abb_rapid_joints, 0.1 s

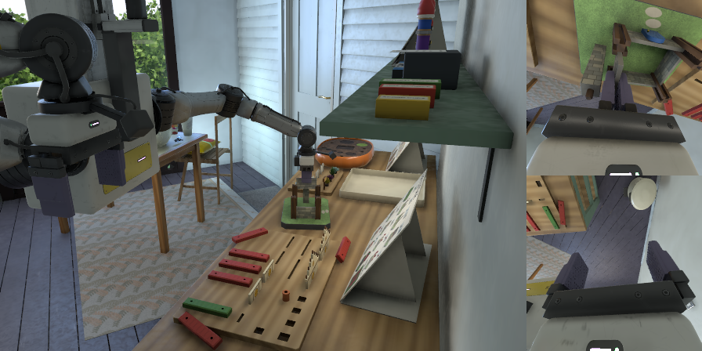R joints 16 119 3 125 125 -89 31, 312 -413 501, 0 0 -100, 0 -100 0, 94. L joints 73 81 -99 74 95 -64 1, 411 671 131, 0 0 -100, 16 -99 0, 5. Torso joints 555. Base. Camera 664 -821 690, -26 91 -34, 96 27 -2
T_ROB_R: MoveAbsJ [15.7,119.4,3.0,124.7,124.5,-89.4,31.2], vmax, fine, tool0;
T_ROB_R: g_MoveTo 94.0;
T_ROB_L: MoveAbsJ [73.1,81.1,-99.2,73.9,95.2,-64.4,1.2], vmax, fine, tool0;
T_ROB_L: g_MoveTo 4.9;
Set_torso [554.9];
Set_base [0.0,0.0,0.0];

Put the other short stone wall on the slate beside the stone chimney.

T_ROB_L: MoveAbsJ [72.7,80.8,-99.3,73.6,95.4,-63.9,1.1], vmax, fine, tool0;
T_ROB_L: g_MoveTo 6.9;
Set_base [-0.1,0.0,0.0];
